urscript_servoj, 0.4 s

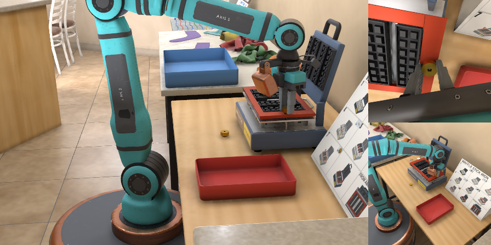R joints -9 -12 118 0 74 142, 519 72 139, 0 0 -100, 73 -68 0, 26. Camera 764 -1367 639, -35 87 -35, 93 36 -3
servoj([-0.1573, -0.2067, 2.0557, -0.0022, 1.2906, 2.4826])
rq_move(194)

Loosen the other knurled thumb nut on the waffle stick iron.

servoj([-0.1582, -0.2068, 2.0558, -0.0015, 1.2900, 1.5127])
rq_move(255)
